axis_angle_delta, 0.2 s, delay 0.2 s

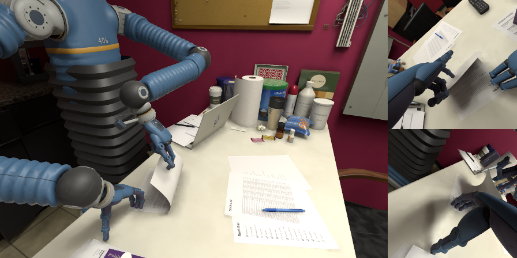R 481 -483 18, 0 -6 -100, 3 100 -6, 110, tips 15 -18 142, 23 107 142, 6 107 141, -11 109 137. L 501 -307 121, -27 -6 -96, -94 -22 27, 0, tips 74 -115 83, 23 -100 142, 5 -26 77, -8 -23 72. Camera 835 -777 539, -32 83 -47, 94 35 -1

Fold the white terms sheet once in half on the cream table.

right position: -0.1 -0.1 -0.2; rotation: -0.97 0.22 0.10 0.6; thumb: 0.0 0.0 0.0; index: 0.0 0.0 0.0; middle: 0.0 0.0 0.1; ring: 0.0 0.0 0.0
left position: -3.8 -0.9 -2.6; rotation: 0.23 -0.97 0.01 9.7; index: 0.0 0.0 0.0; middle: 0.0 0.0 0.0; ring: 0.1 0.1 0.1
